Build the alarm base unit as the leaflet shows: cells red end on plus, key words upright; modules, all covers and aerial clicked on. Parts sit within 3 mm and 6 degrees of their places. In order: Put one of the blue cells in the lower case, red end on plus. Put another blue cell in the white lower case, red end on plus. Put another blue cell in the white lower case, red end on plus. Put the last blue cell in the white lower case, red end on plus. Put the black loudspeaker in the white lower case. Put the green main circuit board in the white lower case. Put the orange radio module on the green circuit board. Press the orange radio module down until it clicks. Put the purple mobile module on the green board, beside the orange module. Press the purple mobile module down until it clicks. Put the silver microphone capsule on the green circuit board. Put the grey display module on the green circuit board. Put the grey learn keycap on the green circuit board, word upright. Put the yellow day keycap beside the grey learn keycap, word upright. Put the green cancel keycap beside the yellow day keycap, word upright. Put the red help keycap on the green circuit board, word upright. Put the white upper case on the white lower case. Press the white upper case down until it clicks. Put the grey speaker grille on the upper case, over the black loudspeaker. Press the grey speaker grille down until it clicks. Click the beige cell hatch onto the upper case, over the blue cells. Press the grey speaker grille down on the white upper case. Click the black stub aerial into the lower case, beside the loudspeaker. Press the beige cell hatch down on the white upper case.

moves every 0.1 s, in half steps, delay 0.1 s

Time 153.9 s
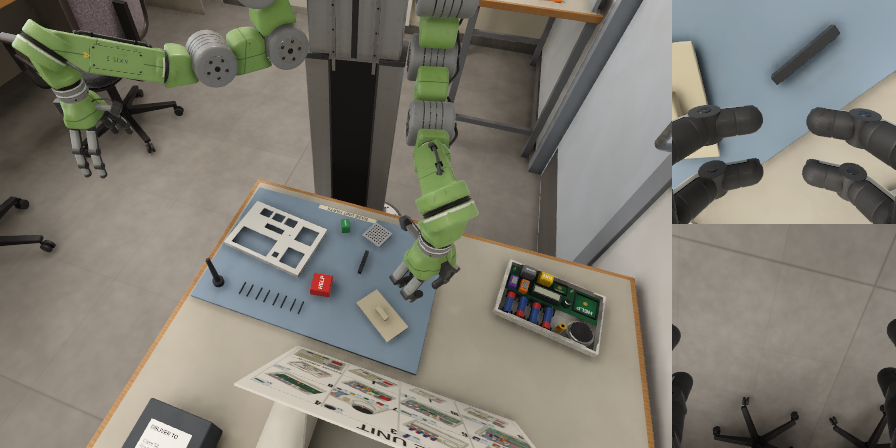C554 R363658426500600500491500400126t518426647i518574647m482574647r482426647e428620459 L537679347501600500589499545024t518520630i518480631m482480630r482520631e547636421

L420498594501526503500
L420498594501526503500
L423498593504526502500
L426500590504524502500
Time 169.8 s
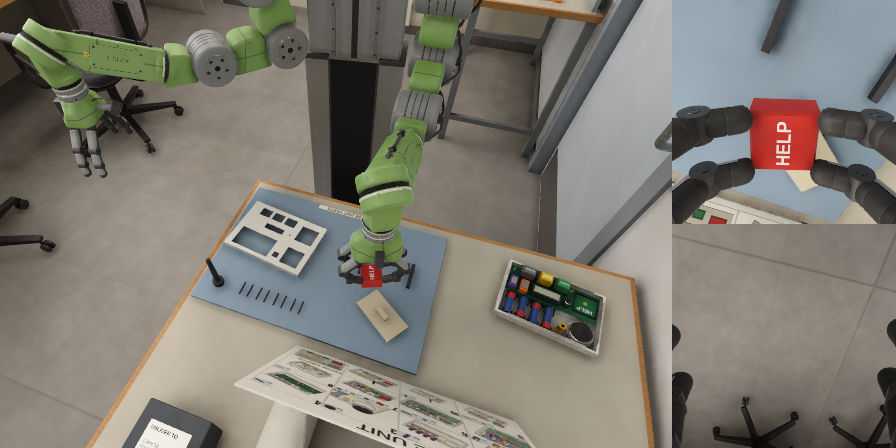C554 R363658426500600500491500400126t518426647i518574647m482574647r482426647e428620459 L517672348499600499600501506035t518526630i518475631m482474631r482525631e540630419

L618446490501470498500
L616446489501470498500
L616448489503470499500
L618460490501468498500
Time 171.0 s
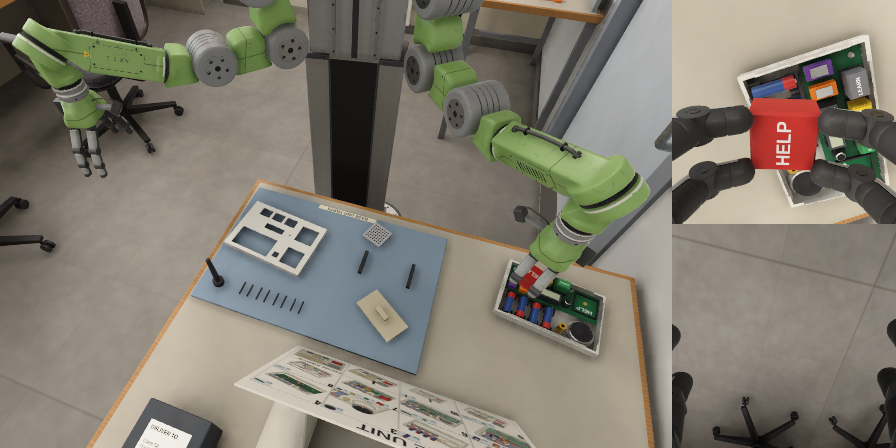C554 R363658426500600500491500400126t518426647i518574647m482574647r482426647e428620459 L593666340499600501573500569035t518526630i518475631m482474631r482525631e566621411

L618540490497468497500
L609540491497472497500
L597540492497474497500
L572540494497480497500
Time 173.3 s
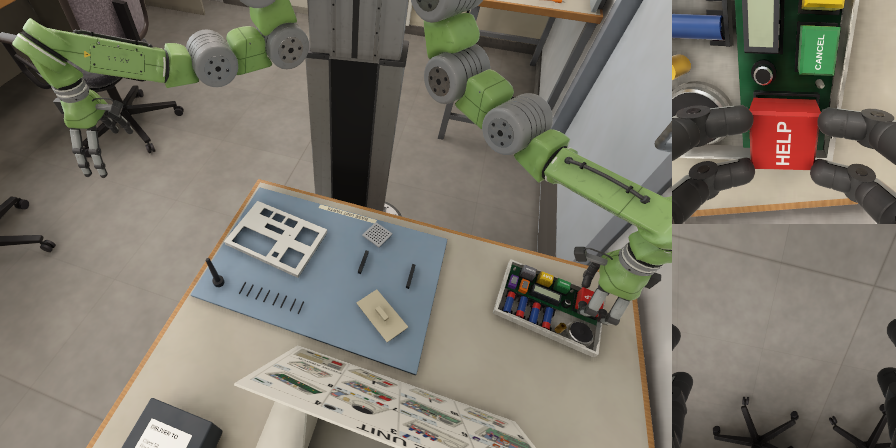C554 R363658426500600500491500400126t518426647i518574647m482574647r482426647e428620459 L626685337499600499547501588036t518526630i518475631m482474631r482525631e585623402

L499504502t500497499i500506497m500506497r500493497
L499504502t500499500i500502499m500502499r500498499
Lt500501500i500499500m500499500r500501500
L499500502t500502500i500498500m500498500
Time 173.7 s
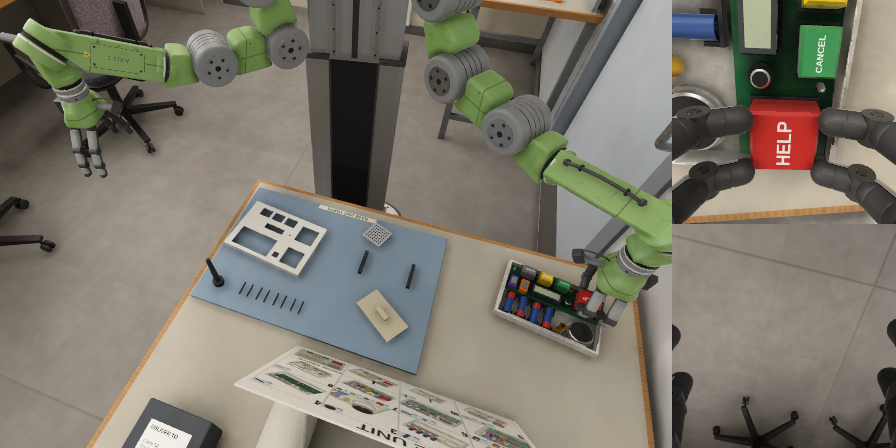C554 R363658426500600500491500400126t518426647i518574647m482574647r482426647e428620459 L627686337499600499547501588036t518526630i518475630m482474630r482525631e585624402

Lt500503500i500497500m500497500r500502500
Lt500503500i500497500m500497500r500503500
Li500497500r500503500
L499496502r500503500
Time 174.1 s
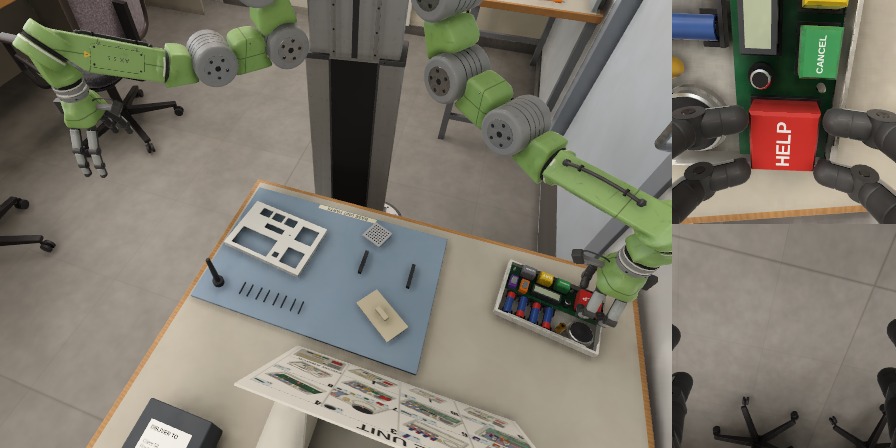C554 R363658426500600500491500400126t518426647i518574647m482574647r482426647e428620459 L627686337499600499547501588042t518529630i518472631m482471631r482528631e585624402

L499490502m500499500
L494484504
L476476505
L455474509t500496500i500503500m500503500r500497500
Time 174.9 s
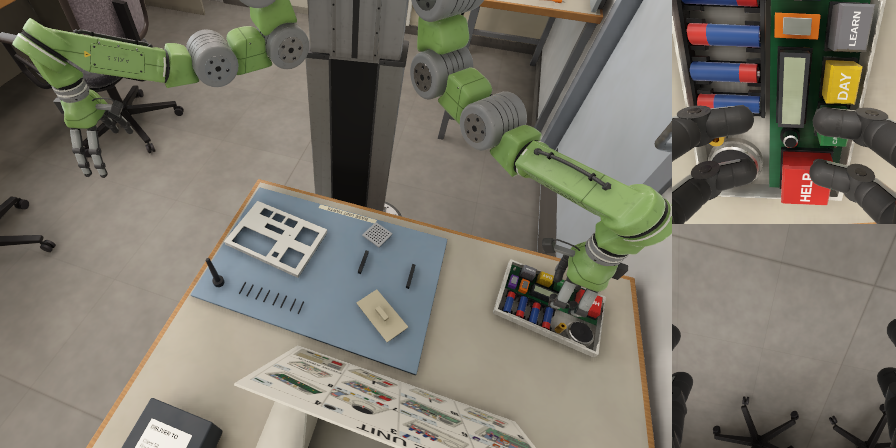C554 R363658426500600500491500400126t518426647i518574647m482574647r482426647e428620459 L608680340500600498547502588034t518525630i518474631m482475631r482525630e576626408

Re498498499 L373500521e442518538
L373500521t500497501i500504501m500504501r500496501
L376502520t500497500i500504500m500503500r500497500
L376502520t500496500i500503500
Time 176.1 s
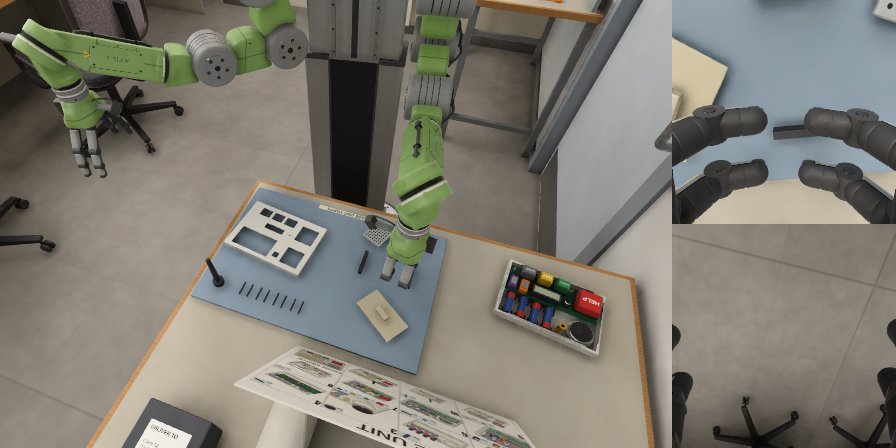C554 R363658426500600500491500400126t518426647i518574647m482574647r482426647e428620459 L528680355500600498547501588020t518518631i518482630m482482630r482518630e547628430

L384502552
L384500552
L384500552
L384500552
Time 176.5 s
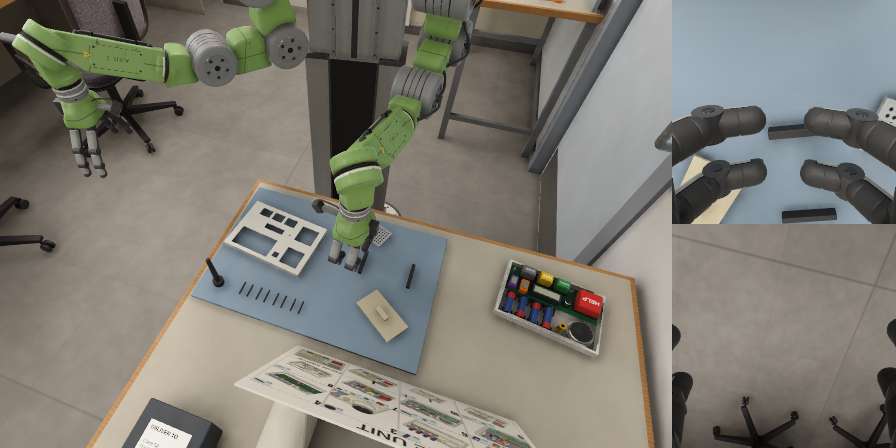C554 R363658426500600500491500400126t518426647i518574647m482574647r482426647e428620459 L503680366501600499547501588021t518518631i518482630m482482630r482518630e541626433

L386500551
L386500553
L386500551
L392502549
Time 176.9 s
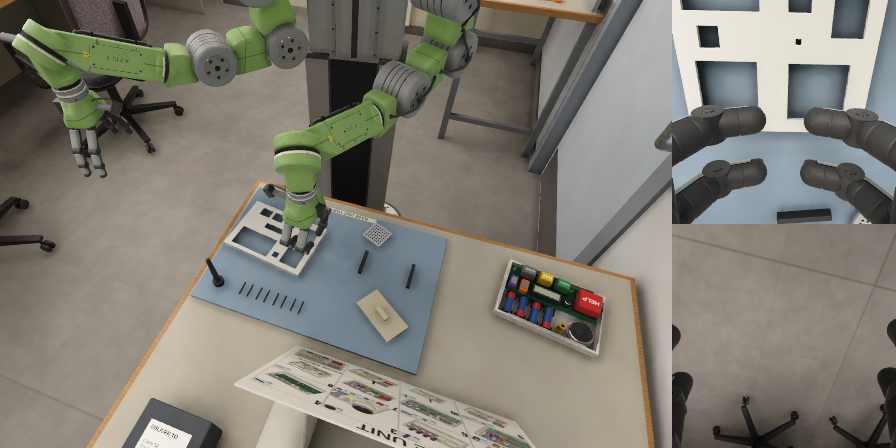C554 R363658426500600500491500400126t518426647i518574647m482574647r482426647e428620459 L478681377501600499547500588021t518518631i518482630m482482630r482519630e533624432

L407506543
L429508532501500503500
L459508519
L483508510
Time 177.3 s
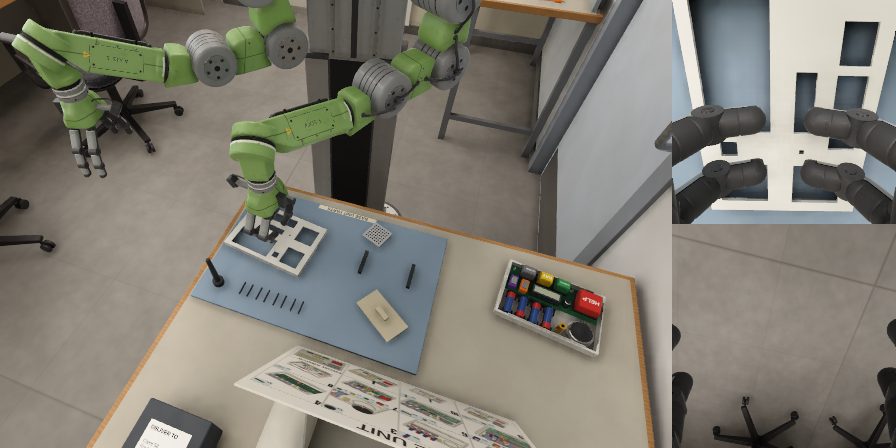C554 R363658426500600500491500400126t518426647i518574647m482574647r482426647e428620459 L459682385501600500547500588021t518518631i518482630m482482630r482519630e522622431

hold
hold
hold
L499500502
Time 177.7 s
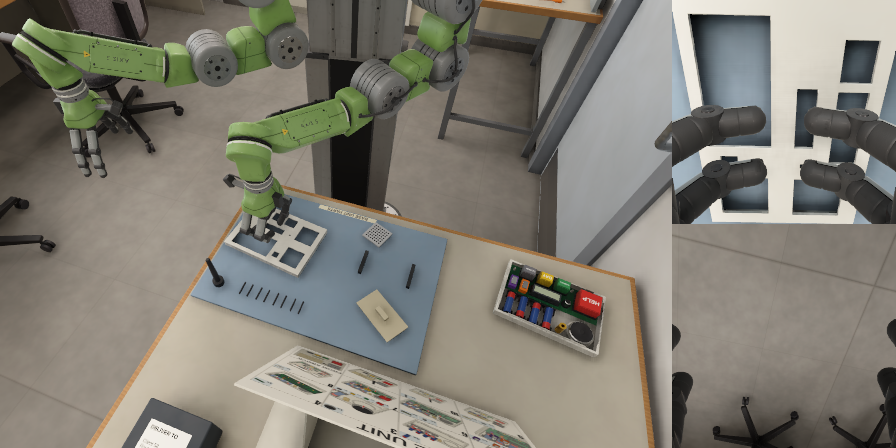C554 R363658426500600500491500400126t518426647i518574647m482574647r482426647e428620459 L458683386500600500547500588021t518518631i518482630m482482630r482519630e521622431

hold
Le498488499
L502504501
L502514501
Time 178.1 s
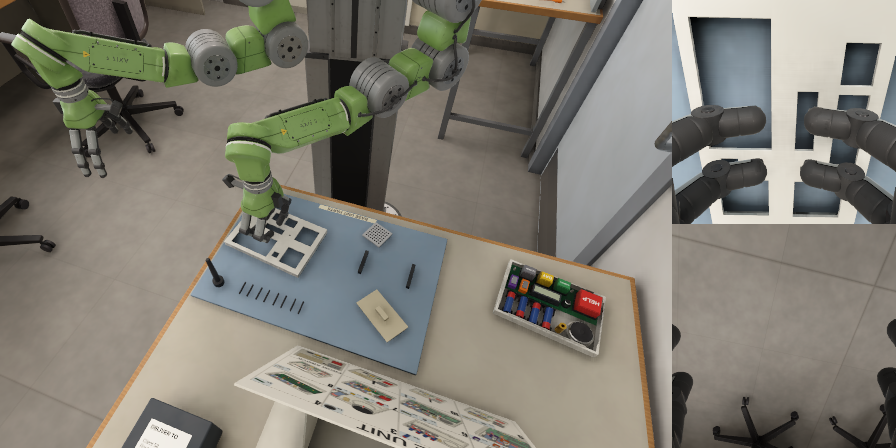C554 R363658426500600500491500400126t518426647i518574647m482574647r482426647e428620459 L458683386500600500547500588021t518518631i518482630m482482630r482519630e521621431

L504526502
L502528501t500498500i500502500m500502500r500498500
L501524503t500497499i500503499m500503499r500497499
L499516502t500499500i500502500m500501500r500498500
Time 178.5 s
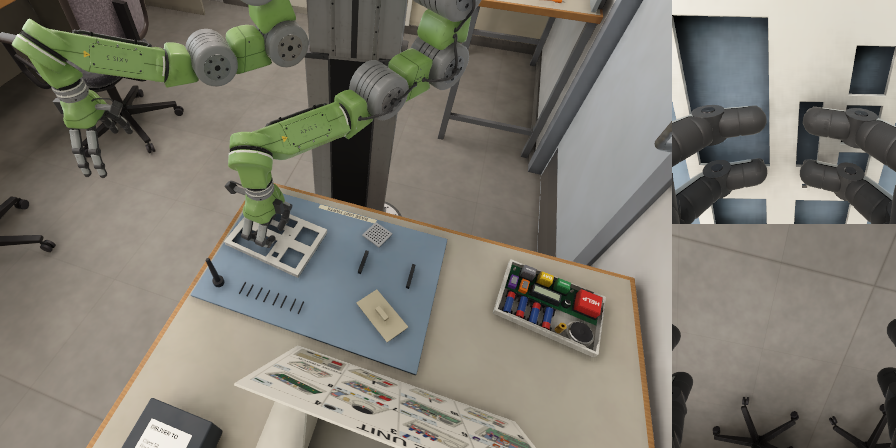C554 R363658426500600500491500400126t518426647i518574647m482574647r482426647e428620459 L458689386500600500547500588019t518517631i518482630m482483630r482518630e521623430

L502508501t500498499i500503499m500503499r500497499
Lt500500501i500500501m500500501r500500501
Lt500500501
Lt500499501i500502501m500502501r500498501
Lt500496500i500505500m500505500r500495500
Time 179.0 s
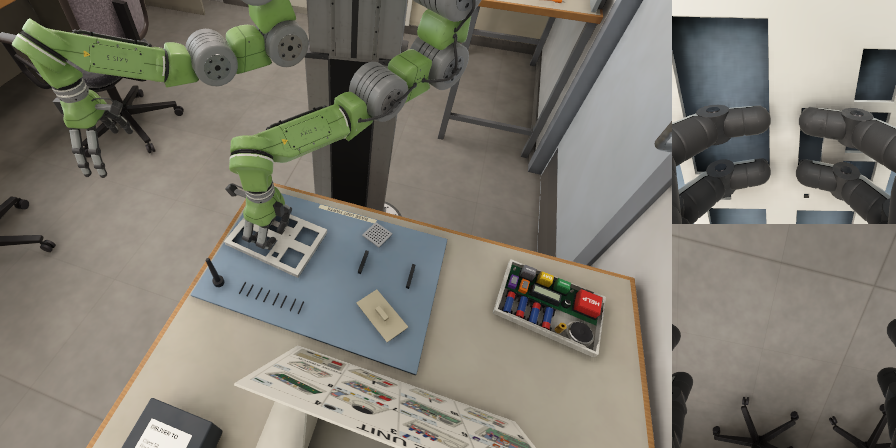C554 R363658426500600500491500400126t518426647i518574647m482574647r482426647e428620459 L458690386500600500547500588015t518516630i518484631m482484631r482516630e521624430

Lt500499499i500502499m500502499r500498499
Lt500497498i500505497m500505497r500495497
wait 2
L501492503
L504482502
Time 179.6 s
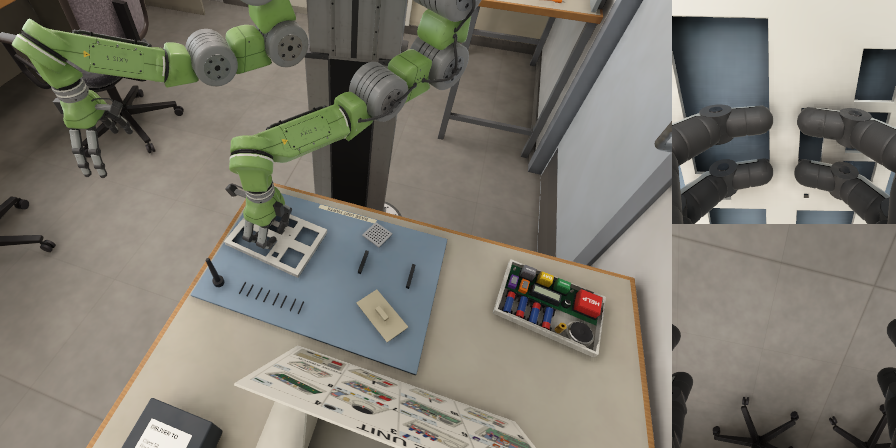C554 R363658426500600500491500400126t518426647i518574647m482574647r482426647e428620459 L458690386500600500547500588013t518515630i518486630m482486630r482515630e521624430

L515468496i500505497r500494497
L532462486t500496498i500506497m500506497r500493497
L557466475i500507496m500507496r500493496
L581476463t500495497i500508496m500508496r500492496
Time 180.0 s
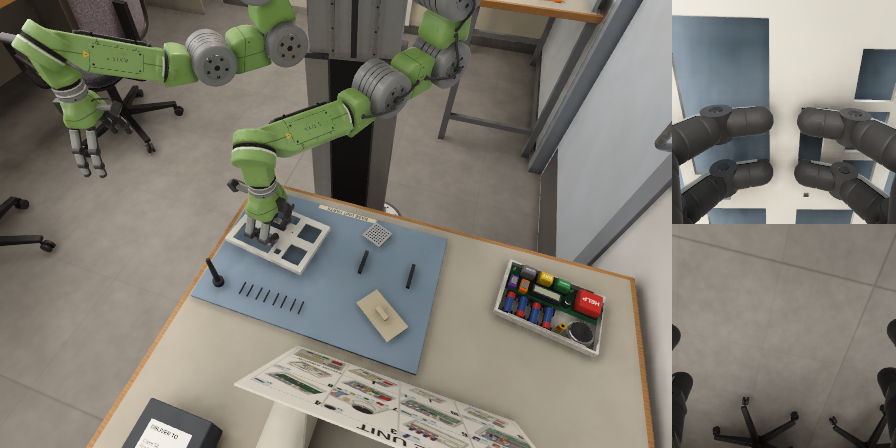C554 R363658426500600500491500400126t518426647i518574647m482574647r482426647e428620459 L461685384500600499547501588013t518515630i518486630m482486630r482515631e523622431

L603486453t500494497r500491495
L614492447t500494496i500509495m500509495r500490494
L617496446501500498500t500493496i500510495m500510495r500489494
L617496446i500511494m500511494
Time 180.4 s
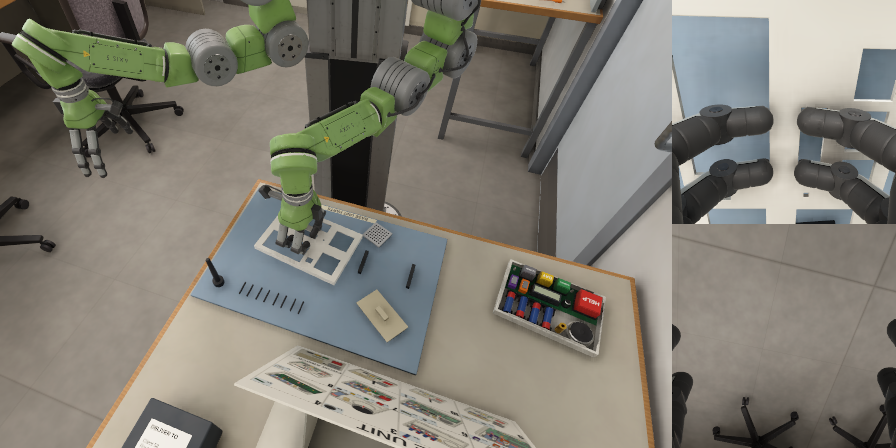C554 R363658426500600500491500400126t518426647i518574647m482574647r482426647e428620459 L481681374499600500547501588013t518515630i518486630m482486630r482515631e533622432

L617494446t500492495m500512493r500488493
L617494446
L617496446
L619496447
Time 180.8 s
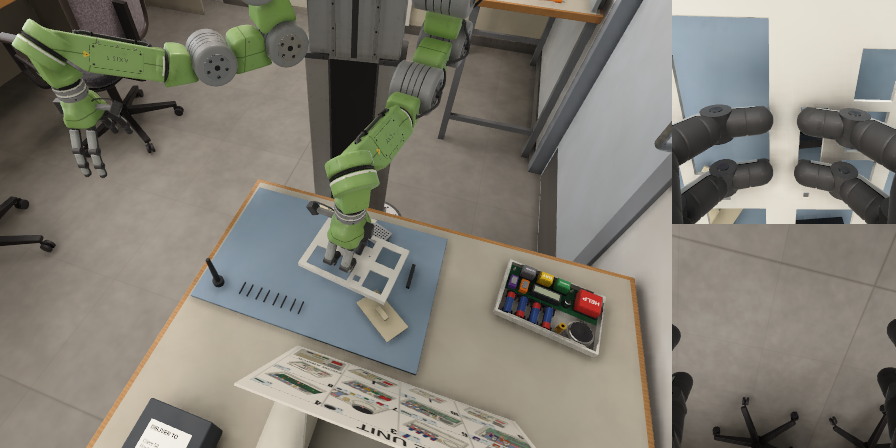C554 R363658426500600500491500400126t518426647i518574647m482574647r482426647e428620459 L506680362499600500547500588013t518515630i518486630m482486630r482515630e541623431

L621494452
L624496460
L625496469
L626494476
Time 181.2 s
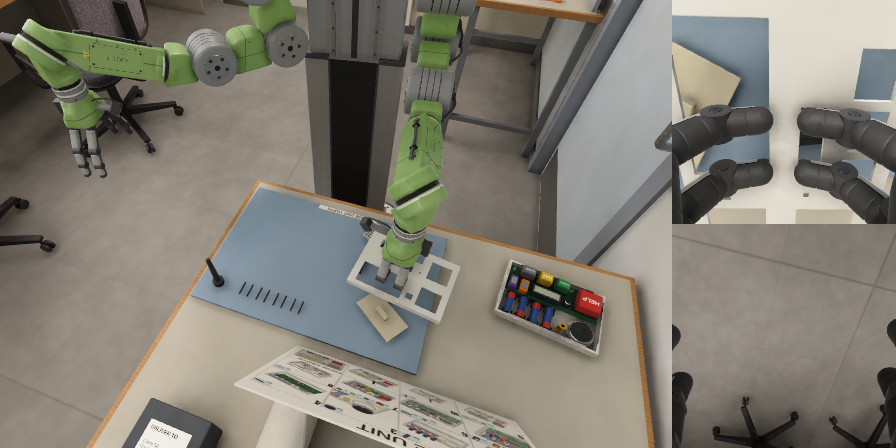C554 R363658426500600500491500400126t518426647i518574647m482574647r482426647e428620459 L532680352499600501547500588013t518515630i518486630m482486630r482515630e547623427

L629496480
L629496480
L628494481499502497500
L628494481
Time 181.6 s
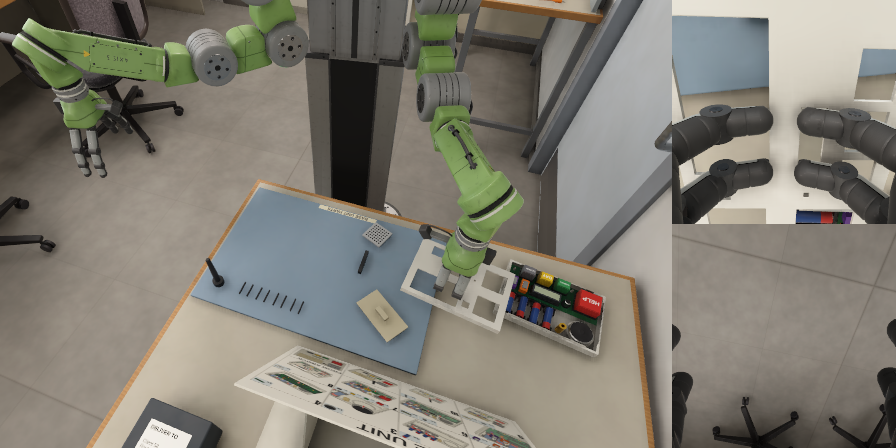C554 R363658426500600500491500400126t518426647i518574647m482574647r482426647e428620459 L559679347499600500547500588013t518515630i518486630m482486630r482515630e554623423

L628496481
L626496481
L619498482
L607504483
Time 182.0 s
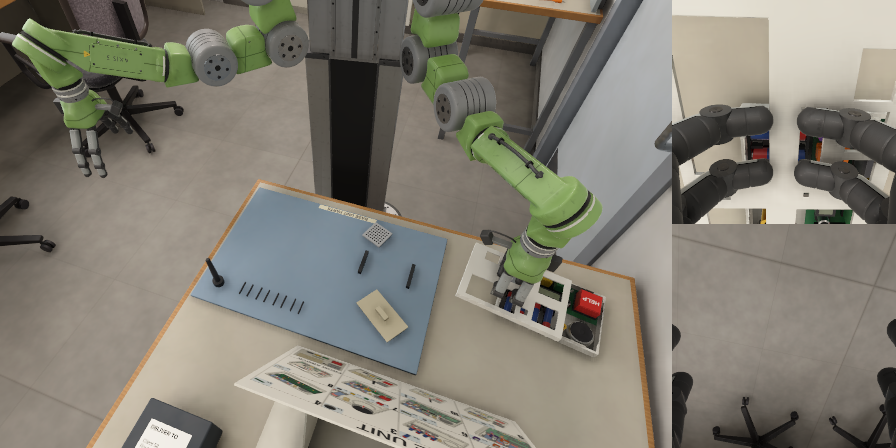C554 R363658426500600500491500400126t518426647i518574647m482574647r482426647e428620459 L586678343499600501548500588013t518515630i518486630m482486630r482515630e564622416

L581512489
L553516493
L526518496
L507514499
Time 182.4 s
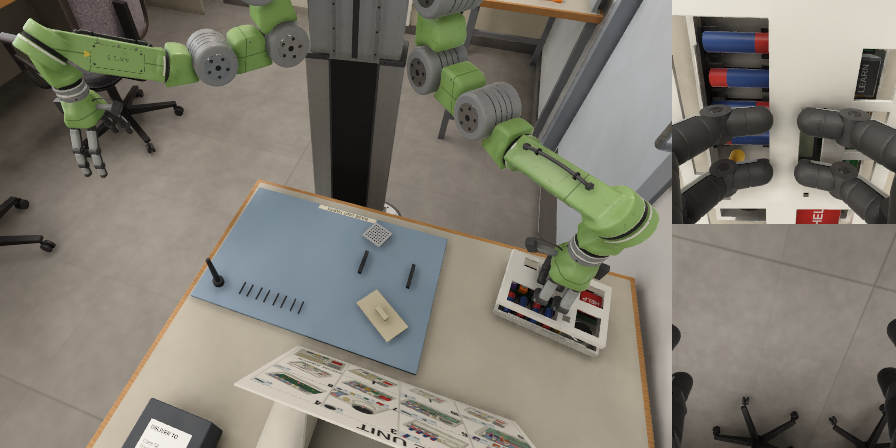C554 R363658426500600500491500400126t518426647i518574647m482574647r482426647e428620459 L604681340499600501548500588013t518515630i518486630m482486630r482515630e572622410

hold
hold
hold
L497502501
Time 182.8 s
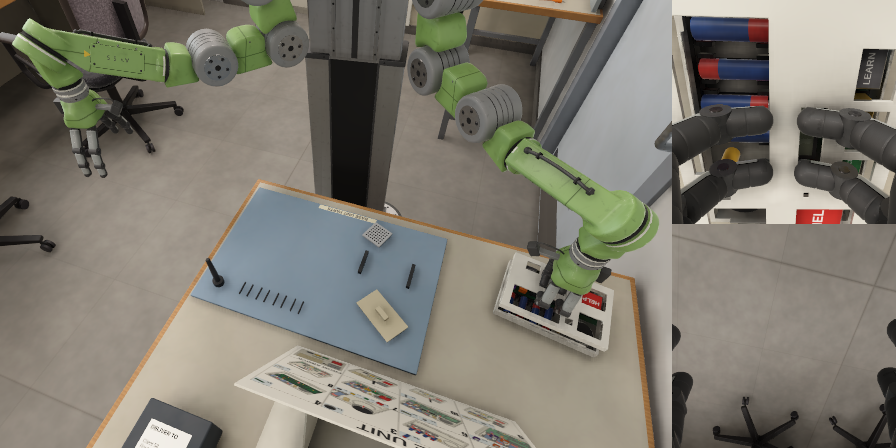C554 R363658426500600500491500400126t518426647i518574647m482574647r482426647e428620459 L605683340500600500548500588013t518515630i518486630m482486630r482515630e572623409

L497506501501500498500
L497510501502502496500
L497514501502502496500
L499512502
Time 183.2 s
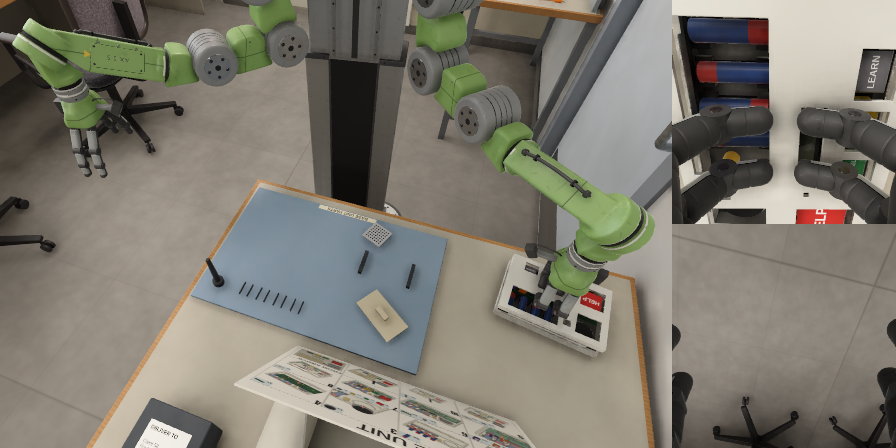C554 R363658426500600500491500400126t518426647i518574647m482574647r482426647e428620459 L605685339501600501548499587013t518515630i518486630m482486630r482515630e572623409

L499506502t500494497i500509496m500509496r500490495
L501504503t500498499i500503499m500503499r500497499
Lt500501500i500499500m500499500r500501500
Lt500502500
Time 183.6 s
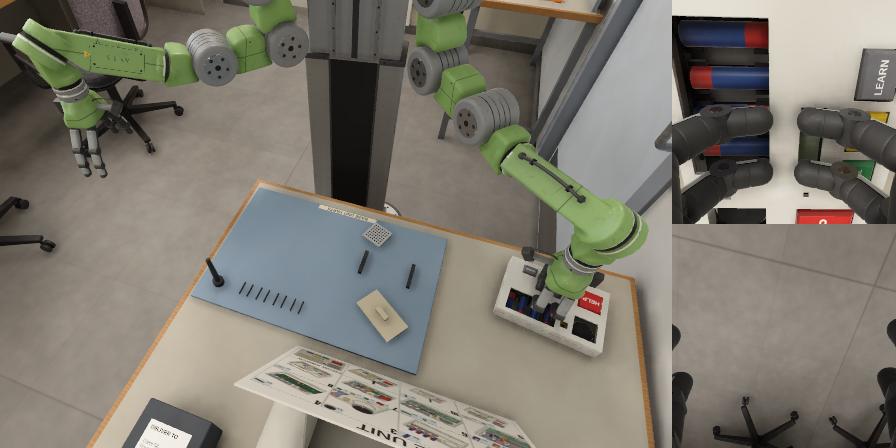C554 R363658426500600500491500400126t518426647i518574647m482574647r482426647e428620459 L605687340502600501549498587013t518515630i518486630m482486631r482515631e572624409

L499502502t500503500i500497500m500497500r500503500
hold
hold
hold
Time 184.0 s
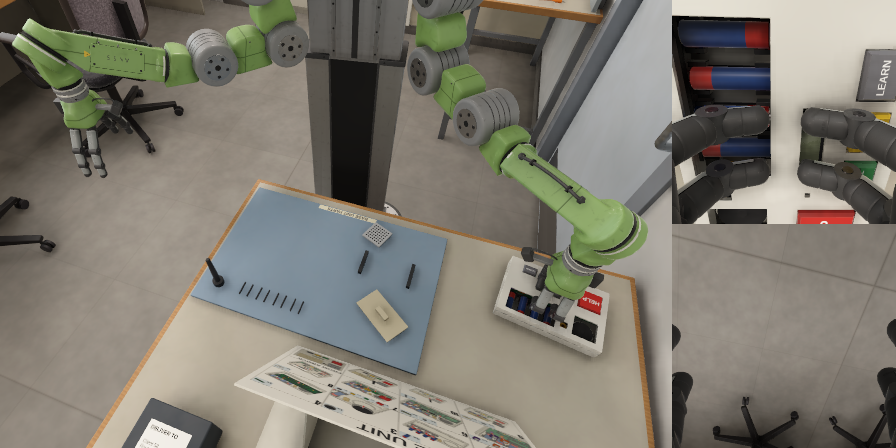C554 R363658426500600500491500400126t518426647i518574647m482574647r482426647e428620459 L605687339502600501549498587017t518517630i518483630m482483631r482517631e572624409

hold
L501496503
L501492503t500502501
L501488503
L499490502t500496500i500503500m500503500r500497500
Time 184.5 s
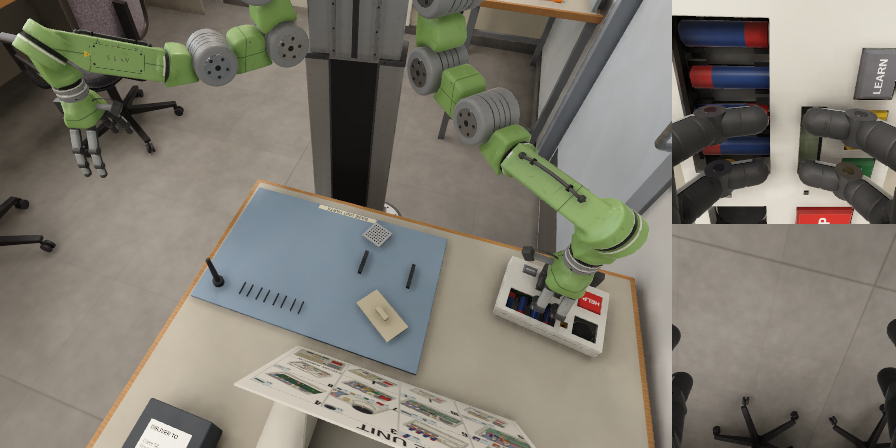C554 R363658426500600500491500400126t518426647i518574647m482574647r482426647e428620459 L605686340502600501549498587019t518518631i518483631m482483631r482517631e572624409

L500492500t500494500i500505500m500505500r500495500
L500496500499500502500i500505500m500505500r500495500
L502498501t500496500i500505500m500505500r500495500
L501500503498500504500t500497500i500505500m500505500r500495500
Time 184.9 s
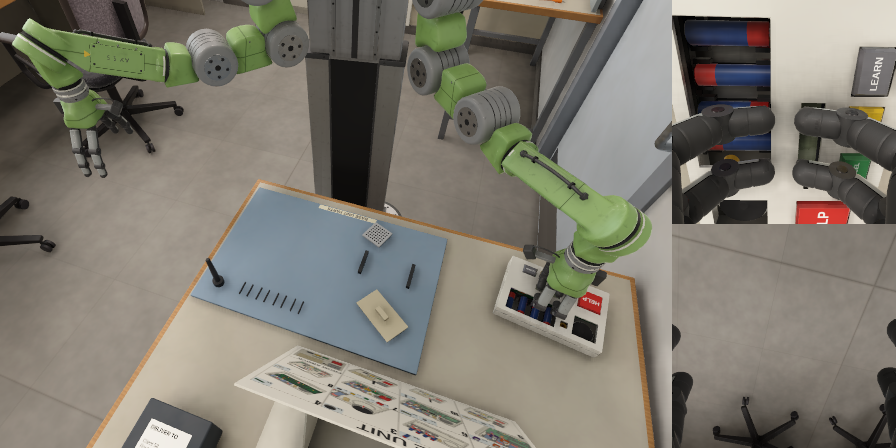C554 R363658426500600500491500400126t518426647i518574647m482574647r482426647e428620459 L605685339502600501549498587009t518513631i518487631m482487631r482513631e572623409

L501502503t500497500i500505500m500505500r500495500
L501504503t500496500i500505500m500505500r500495500
L502510501t500496500i500505500m500505500r500495500
L502516501t500496500
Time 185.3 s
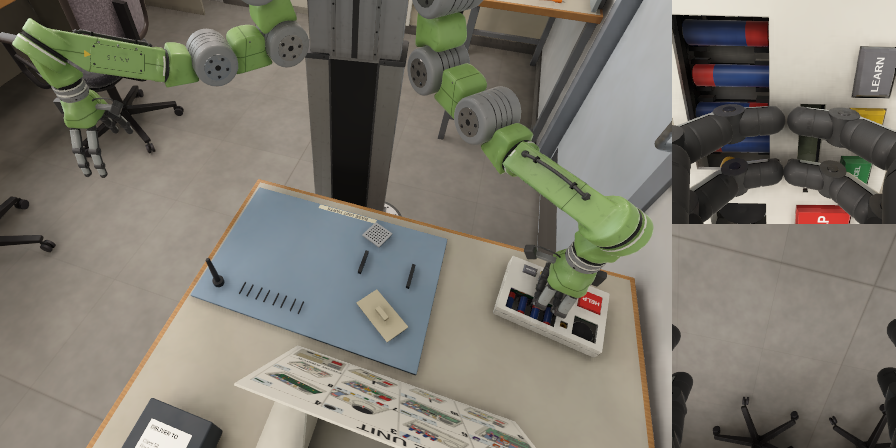C554 R363658426500600500491500400126t518426647i518574647m482574647r482426647e428620459 L605686339500600500549500587000t518508631i518493631m482493631r482507631e572624409

L501520503t500499498i500503498m500503498r500497498
L498528504t500493495i500512492m500512492r500488492
L498532504t500488491i500520486m500520485r500480485
L500532504501500503500t500485490i500522484m500523483r500476483
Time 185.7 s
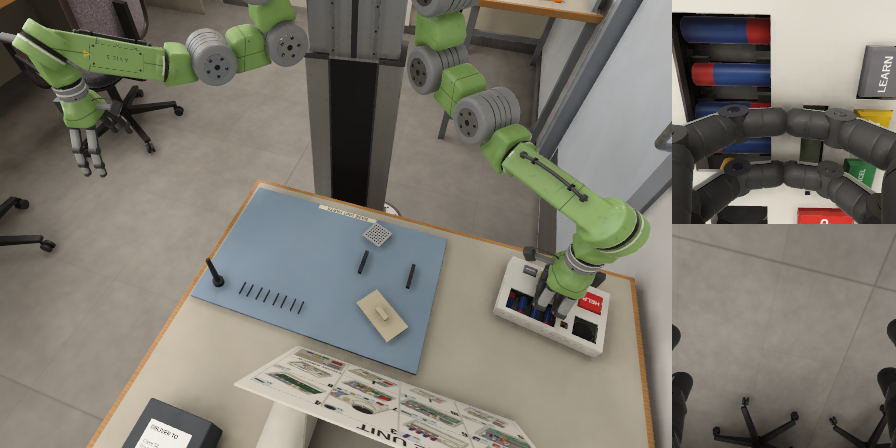C554 R363658427500600500491500400126t518426647i518574647m482574647r482426647e428620459 L605687339501600499549500587000t518507629i518496629m482494629r482506629e573624409

L500530504
hold
Lr500478484
hold
hold
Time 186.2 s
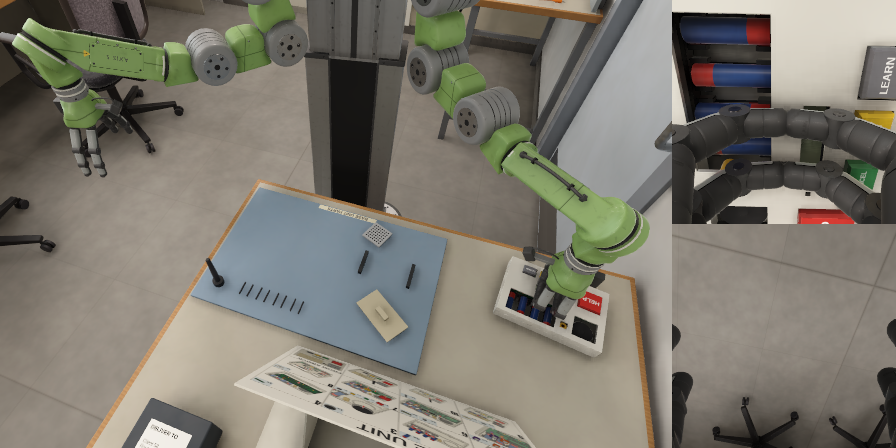C554 R363658427500600500491500400126t518426647i518574647m482574647r482426647e428620459 L605687339501600499549501587000t518506628i518496628m482495628r482505628e573625409

L500522504
L500512504
L498492504
L494470504502498501500
L477452497500492500500
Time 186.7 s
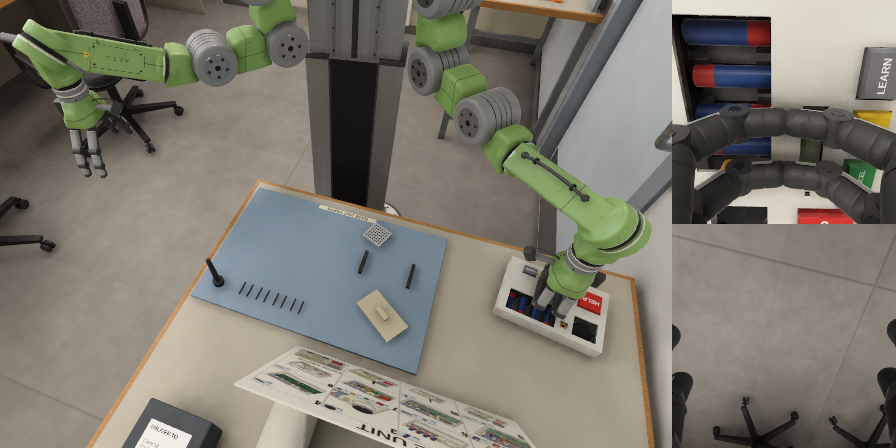C554 R363658426500600500491500400126t518426647i518574647m482574647r482426647e428620459 L605686339500600500548500587000t518506629i518496629m482495629r482505629e572624409

L456452492500486500500t500487491m500522484r500478484
L428468484500480500500t500496496i500511492m500512492r500488492
L406486476500474500500t500514503i500489502m500489502r500511502
L389498469502468501500t500526505i500472505m500472505r500527505
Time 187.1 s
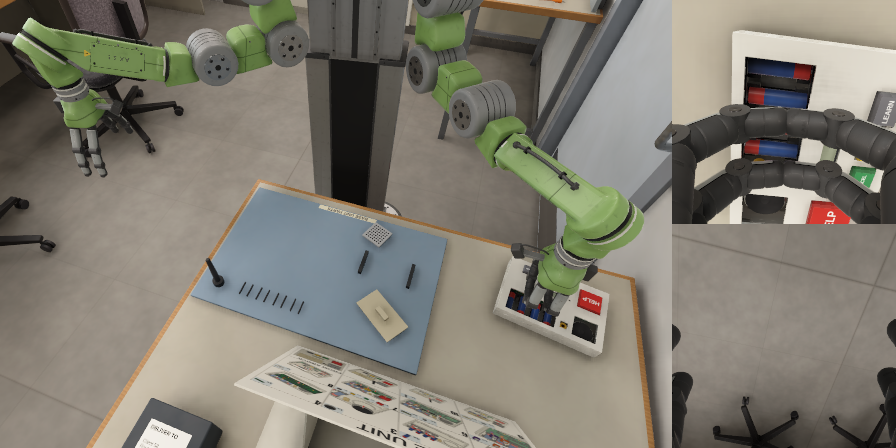C554 R363658426500600500491500400126t518426647i518574647m482574647r482426647e428620459 L593678336500600500537500593000t518507629i518496629m482495629r482505629e568620409

L384502467502464501500t500524505i500470506m500471505r500528505
L384502467499464502500t500516502
Re500498500 L383502469499466502500m500491500e457506479
L385504474499466502500e458506477
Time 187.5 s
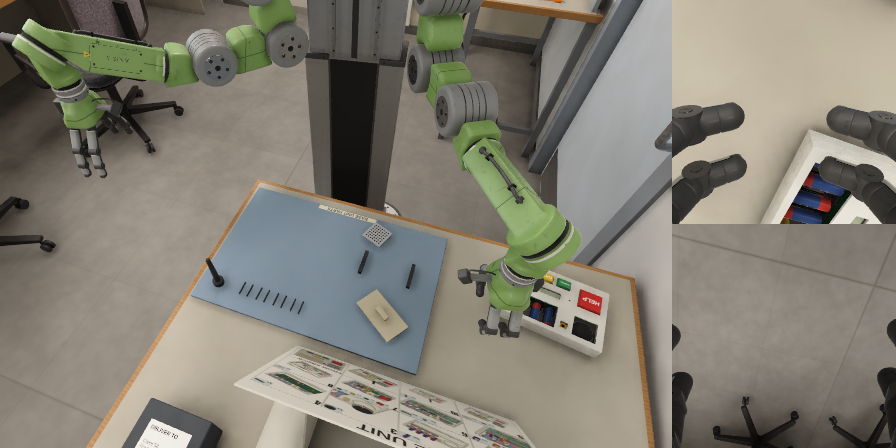C554 R363658426500600500491500400126t518426647i518574647m482574647r482426647e428620459 L568679329501600500512500599049t518533634i518468634m482467634r482532634e559617406

L388502477499464502500e457494479
L399502497499464502500r500501500e460500496
L415504526499464502500e468516523
L435504563499464502500e477520558
